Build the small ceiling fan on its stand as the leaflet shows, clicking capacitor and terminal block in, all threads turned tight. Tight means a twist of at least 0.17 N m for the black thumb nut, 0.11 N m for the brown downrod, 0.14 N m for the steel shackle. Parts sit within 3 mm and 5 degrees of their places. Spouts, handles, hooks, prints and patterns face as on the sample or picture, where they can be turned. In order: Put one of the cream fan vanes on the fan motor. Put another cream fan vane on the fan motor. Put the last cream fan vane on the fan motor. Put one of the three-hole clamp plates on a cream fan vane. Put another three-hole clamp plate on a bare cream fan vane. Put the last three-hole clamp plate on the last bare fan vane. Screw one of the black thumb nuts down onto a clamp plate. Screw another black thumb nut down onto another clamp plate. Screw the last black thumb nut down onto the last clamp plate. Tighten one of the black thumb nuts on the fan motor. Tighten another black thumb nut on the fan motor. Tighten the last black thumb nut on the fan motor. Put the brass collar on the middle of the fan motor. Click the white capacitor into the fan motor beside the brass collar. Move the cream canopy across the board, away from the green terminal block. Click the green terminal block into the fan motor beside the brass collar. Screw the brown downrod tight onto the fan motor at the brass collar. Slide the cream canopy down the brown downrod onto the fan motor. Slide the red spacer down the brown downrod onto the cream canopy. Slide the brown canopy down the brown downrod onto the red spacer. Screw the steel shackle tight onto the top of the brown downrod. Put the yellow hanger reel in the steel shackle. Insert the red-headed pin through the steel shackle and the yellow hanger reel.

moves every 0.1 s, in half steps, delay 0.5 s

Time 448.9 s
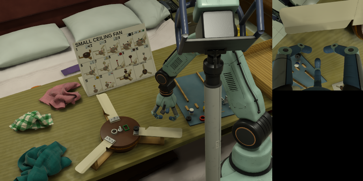C540 R522797553499600499418500557036t500474633i523513633m478513633e562666521

R533520513500432500500
R522512511503440499500
R510506506503460499500
R506504502500480500500
hold
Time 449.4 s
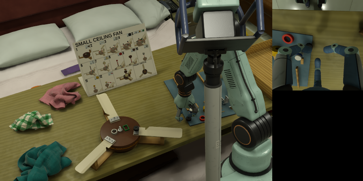C540 R540807562499600500400499493036t500474633i523513633m478513633e565669529

R500500500500498500500
hold
hold
hold
R500508500
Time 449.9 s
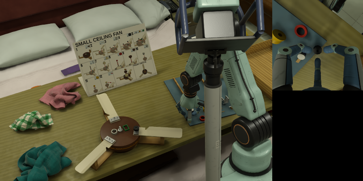C540 R544810564499600500410499456036t500474633i523513633m478513633e566670531

R499514502501498498500
R499518502
R498518499
R501516498
R500510500
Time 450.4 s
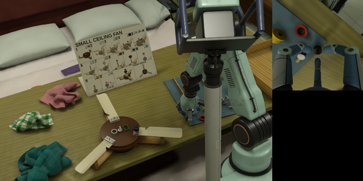C540 R544810564499600500411500455036t500474633i523513633m478513633e565671532

R500504500
R500502500
hold
hold
Rt500505500i495498500m504497500
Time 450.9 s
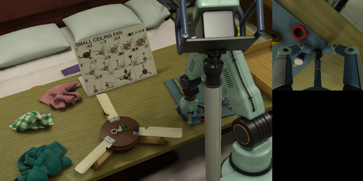C540 R544815564500600501411500454036t500474633i523513633m478513633e563673534

hold
Ri495498500m504497500
Rt500503500i495497500m505498500
Rt500503500i496497500m505498500
Rt500503500i496497500m505498500
Rt500500498i497499498m502499498
Rt500503497i493497495m506496495
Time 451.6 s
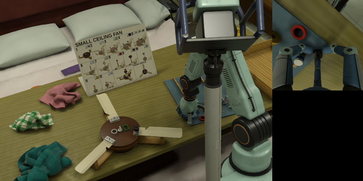C540 R544815564500600501411500454028t500479633i519511633m481511633e563673535

Rt500506495i489494492m510494492
Rt500507496
hold
hold
R498480499
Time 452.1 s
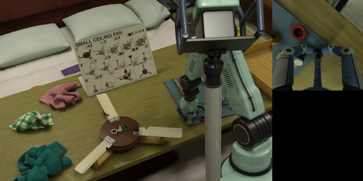C540 R544815564500600501411500454022t500480633i516509633m484509633e563673535

R492462499498496499500
R465460497500472500500
R433466495500448500500
R405470490500436500500
R389474487500434500500
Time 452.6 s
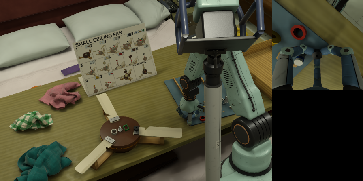C540 R544814564500600501411500454020t500481632i515509632m485508631e564672533

R384478488500436500500
R384478488499436502500
R382476487499434502500
R385478486499436502500
R384478488499436502500
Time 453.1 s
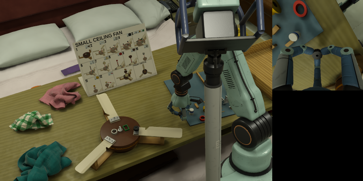C540 R528805562500600501435501424020t500481632i515509632m485508631e559670527

R384476488499434502500
R386478489499436502500
R386478489499436502500
R395480488499436502500
R405482490499434502500
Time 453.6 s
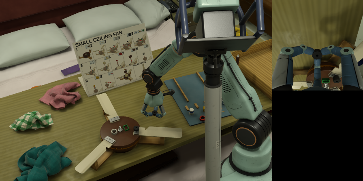C540 R496798558500600501491501400020t500481632i515509632m485508631e546676524

R421488492501434503500
R438494494501438503500
R463506496499458502500
R484516498499478502500
R496514500
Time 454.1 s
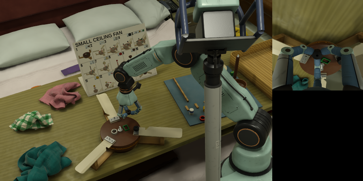C540 R466792554500600500550500413020t500481632i515509632m485508631e532687522

R499506502500498500500
R500502500500498500500i491493494m509495495
hold
hold
hold
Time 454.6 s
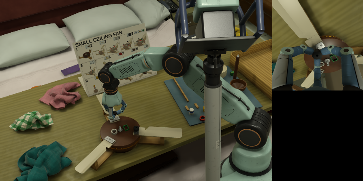C540 R455793553499600500580501440020t500481632i515509632m485508631e526693522

hold
R503504499503500499500
R503508497504500500500
R501508496
R501508498
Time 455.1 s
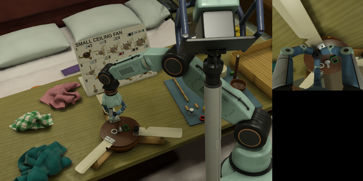C540 R455793553499600500580501441020t500481632i516508632m485508632e526693522

R500508500
R500510500
R500510500
R500510500
R500508500
R502506501
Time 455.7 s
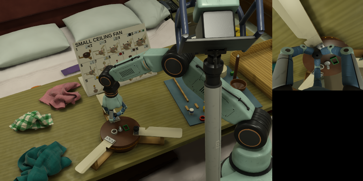C540 R455795553499600502580502441020t500481632i516508632m485508632e526693521

R502504501
hold
hold
R500502500501546498500
R500502500498594499500t500506497i491495494m508496495
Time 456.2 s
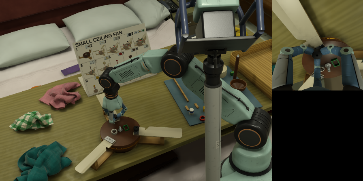C540 R455797553499600502580502441020t500480632i515508632m485508632e525694522

R498504499498612499500
R498502499498612499500i492496494
R498502499499612502500i492495495m507496496
R499502502499612502500
R499502502500610500500
R499502502500612500500
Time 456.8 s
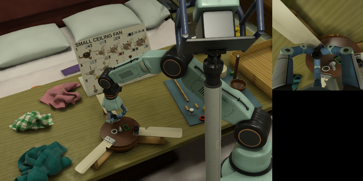C540 R455797553500600501547501412020t500480632i515508632m485508632e525695522

R499502502500612500500
R499502502500612500500
R501502503500610500500
R501502503500612500500
R501502503500610500500
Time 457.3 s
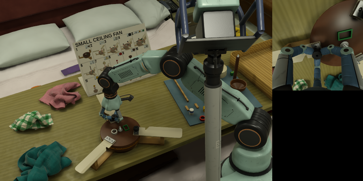C540 R454798553500600500448500415020t500480632i515508631m485508631e524696522

R501502503500610500500
R503502503500610500500
R503502503502612501500
R503502503502612501500
R504502501500612500500
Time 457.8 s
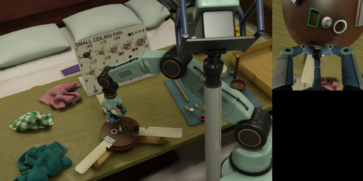C540 R454798553500600500400500503020t500480632i515508632m485508631e524696523

R504504501500610500500
R504504501500612500500
R504502500500612500500
R503502499500612500500
R503502499500612500500
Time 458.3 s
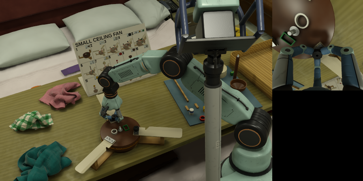C540 R454798554500600500452500588020t500480632i516508632m485508631e525696523

R503502499500612500500
R503504499501610498500
R503502499501610498500
R501502498500612500500
R501504498502604501500
